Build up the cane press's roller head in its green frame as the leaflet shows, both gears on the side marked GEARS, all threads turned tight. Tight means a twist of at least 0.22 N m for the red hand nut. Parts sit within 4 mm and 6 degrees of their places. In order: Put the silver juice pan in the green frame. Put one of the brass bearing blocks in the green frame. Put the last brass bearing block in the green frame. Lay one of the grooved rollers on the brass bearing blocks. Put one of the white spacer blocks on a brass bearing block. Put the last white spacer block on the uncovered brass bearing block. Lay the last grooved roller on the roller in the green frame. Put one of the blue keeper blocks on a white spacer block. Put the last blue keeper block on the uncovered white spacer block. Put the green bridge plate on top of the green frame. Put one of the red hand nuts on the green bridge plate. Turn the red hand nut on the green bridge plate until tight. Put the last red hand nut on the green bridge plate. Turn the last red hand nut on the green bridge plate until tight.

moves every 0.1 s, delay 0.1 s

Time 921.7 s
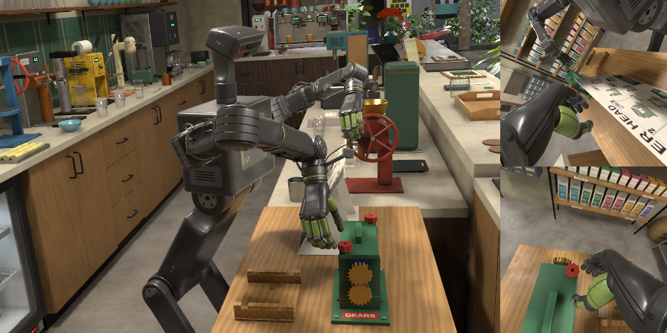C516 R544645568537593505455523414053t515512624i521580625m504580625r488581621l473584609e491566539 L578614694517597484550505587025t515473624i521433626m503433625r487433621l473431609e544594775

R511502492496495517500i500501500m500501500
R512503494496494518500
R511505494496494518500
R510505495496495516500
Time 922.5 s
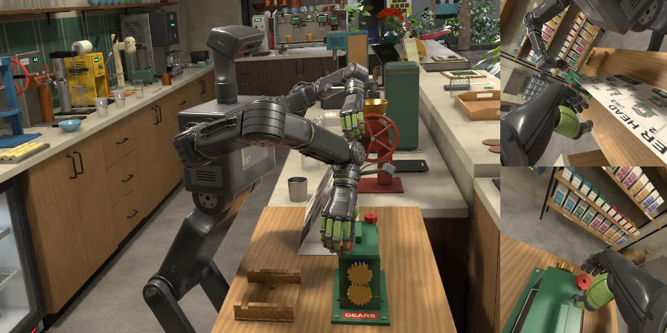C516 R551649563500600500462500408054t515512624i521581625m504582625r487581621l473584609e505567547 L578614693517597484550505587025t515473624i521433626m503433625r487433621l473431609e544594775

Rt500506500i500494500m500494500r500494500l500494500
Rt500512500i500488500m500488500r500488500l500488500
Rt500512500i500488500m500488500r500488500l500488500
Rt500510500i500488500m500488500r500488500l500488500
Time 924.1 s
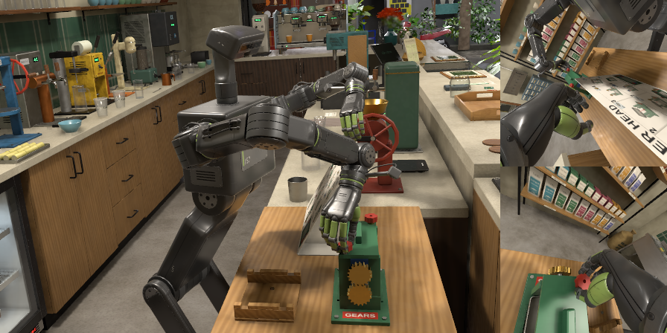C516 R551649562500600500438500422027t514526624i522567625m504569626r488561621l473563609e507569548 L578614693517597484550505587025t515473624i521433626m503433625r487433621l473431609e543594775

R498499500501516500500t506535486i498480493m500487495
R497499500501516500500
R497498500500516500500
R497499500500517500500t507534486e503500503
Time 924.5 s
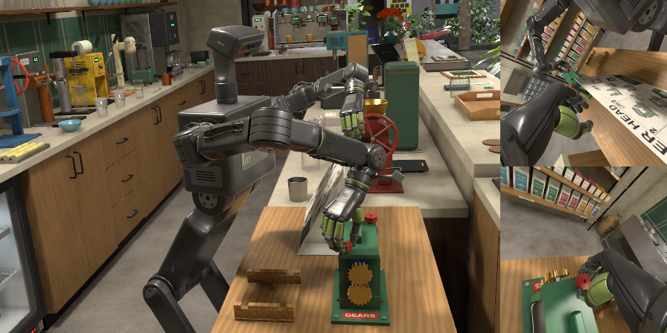C516 R550649562500600500421500439027t513526624i521567625m504569625r488561621l473563609e509571549 L578614693517597484550505587025t515473624i521433626m503433625r487433621l473431609e543594775

R497499500500517500500
R497498501500517499500
R497498501501516499500
R498499501501512500500
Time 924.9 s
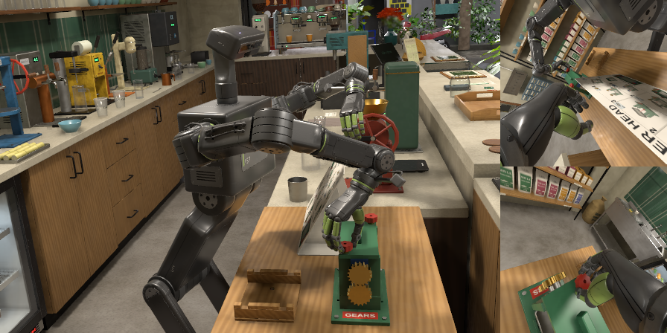C516 R550649562500600499408499460026t513526624i522566625m504569625r488561621l473563609e510572549 L578614693517597484550505587025t515473624i521433626m503433625r487433621l473431609e543594775

R498499501501508500500
R498498502500506500500
R498499502500506500500t510534486m500485495
R497499502500506500500
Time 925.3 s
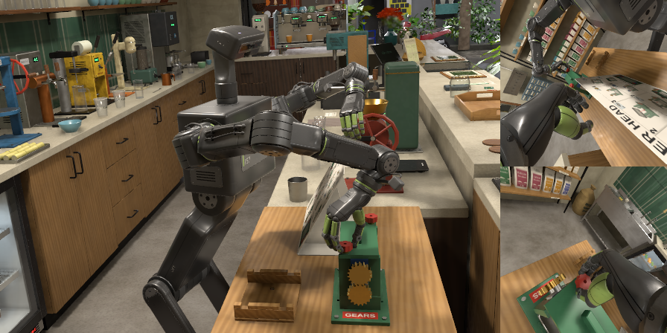C516 R550649562500600499404500473026t512526623i522566625m504570626r488561621l473563609e510573549 L578614693517597484550505587025t515473624i521433626m503433625r487433621l473431609e543594775

R497498502501506499500
R499499500500500500500
hold
hold
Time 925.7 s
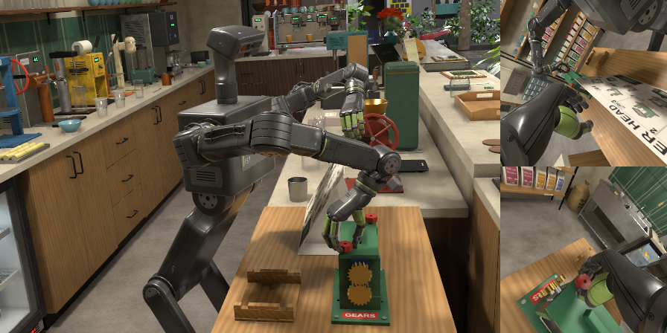C516 R550649562499600499403499477026t513527624i522566625m503570626r488561621l473563609e510573549 L578614693517597484550505587025t515473624i521433626m503433625r487433621l473431609e543594775

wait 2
Rt508529490i498483495m501487496
Rt503513497i499493498m500495498
Rt500499500i500501500m500501500r500501500l500501500
Rt500497500i501503500m500503500r500503500l500503500
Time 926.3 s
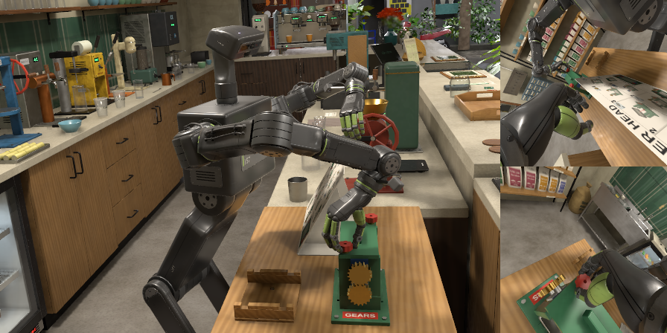C516 R550649562499600499403499476028t514526624i521567626m503570626r488561621l473563609e510573549 L578614693517597484550505587025t515473624i521433626m503433625r487433621l473431609e543594775

Rt500496500i500504500m500504500r500505500l500505500
Rt501489500i500510500m500510500r500511500l499515500
Rt501491500m500507499r500512500l500513500
Rt501495501i499505500m501502500r500510500l500510500
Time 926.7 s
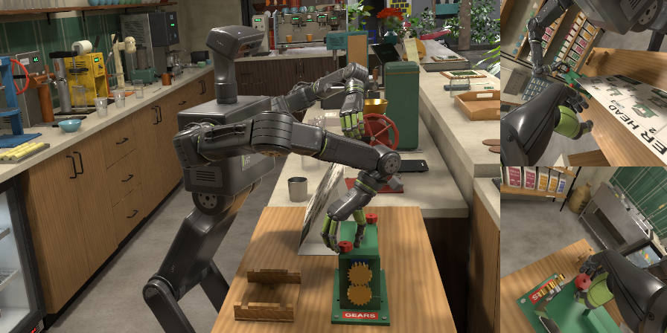C516 R550649562499600499403499477043t514518624i522575626m503578626r487570621l472574610e510573549 L578614693517597484550505587025t515473624i521433626m503433625r487433621l473431609e543594775

R498499499
Rt501501500l500501500
Rm500499500r500501500
R499498500
R499496500
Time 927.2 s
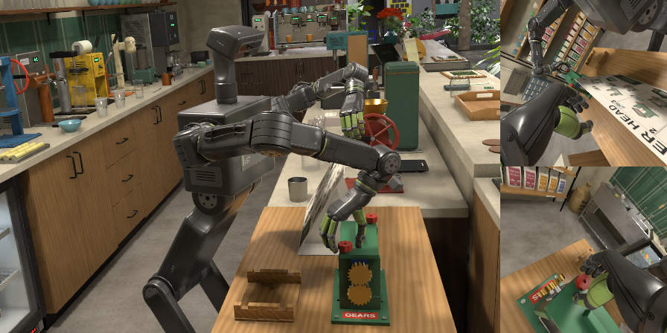C516 R550649562499600499403499477046t515516624i521577626m504578626r487577621l473580609e510573549 L578614693517597484550505587025t515473624i521433626m503433625r487433621l473431609e544594775

R497487500
R494476501
R483464507
R469456515
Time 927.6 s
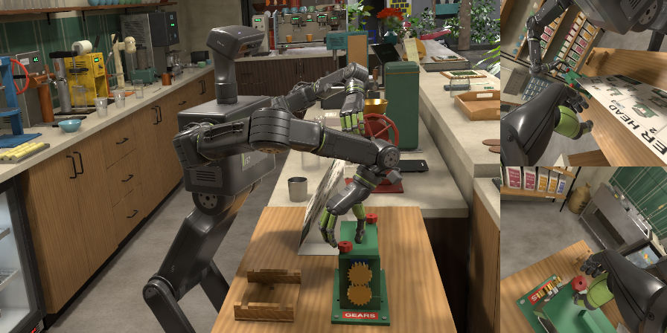C516 R549643562499600499403499477046t515516624i521577626m504578626r487578621l473580609e508570549 L578614693517597484550505587025t515473624i521433626m503433625r487433621l473431609e543594775

R467461515
R474473511e483478499
R485486506e491484502
hold
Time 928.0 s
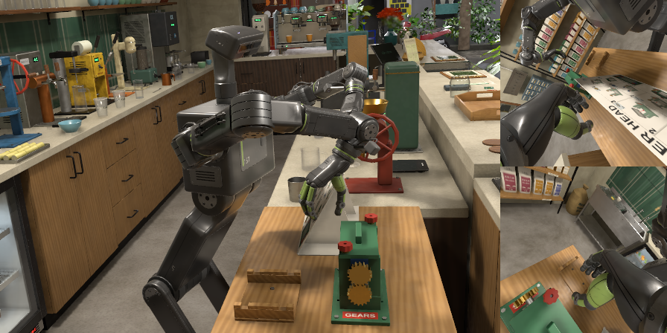C516 R537627568500600499403500477046t515516624i521577626m504578626r487578621l473580609e498558547 L578614693518597484550505587025t515473624i521433626m503433625r487433621l473431609e544594775

R499499500
hold
hold
hold
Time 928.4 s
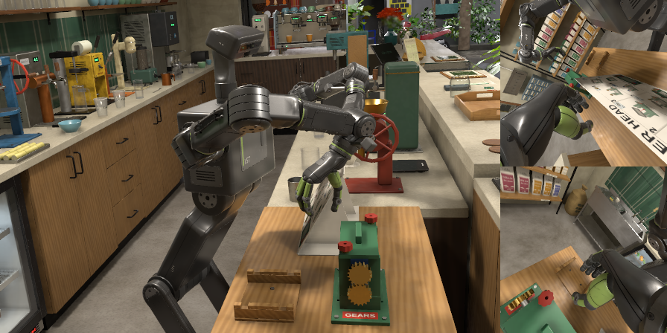C516 R537627569499600499403499477046t515516624i521577626m504578626r487578621l473580609e498558547 L578614693517597484550505587025t515473624i521433626m503433625r487433621l473431609e544594775

hold
R498499500
hold
hold
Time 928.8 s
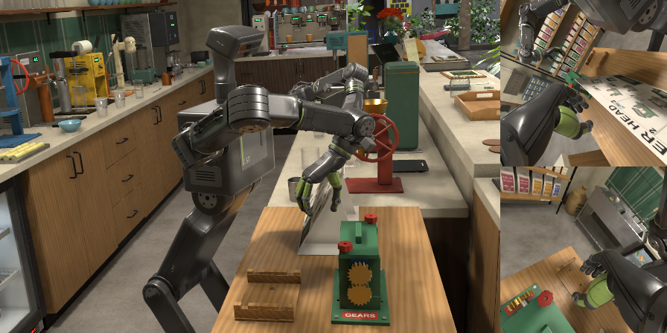C516 R537627569499600499403499477046t515516624i521577626m504578626r487578621l473580609e498558547 L578614693517597484550505587025t515473624i521433626m503433625r487433621l473431609e543594775

hold
hold
hold
hold
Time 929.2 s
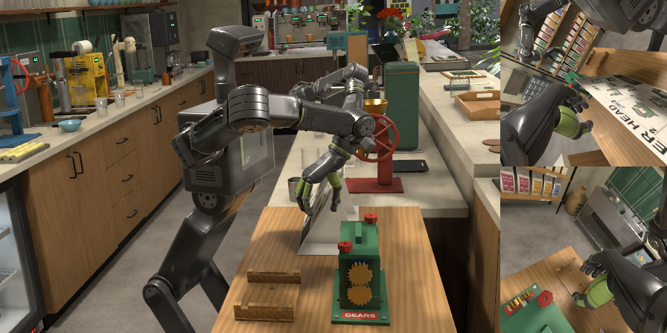C516 R537627569499600499403499477046t515516624i521577626m504578626r487578621l473580609e498558547 L578614693517597484550505587025t515473624i521433626m503433625r487433621l473431609e543594775

hold
hold
hold
hold
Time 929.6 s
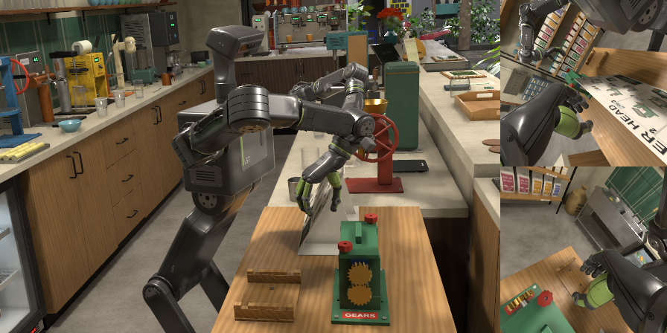C516 R537627569499600499403499477046t515516624i521577626m504578626r487578621l473580609e498558547 L578614693517597484550505587025t515473624i521433626m503433625r487433621l473431609e543594775

done
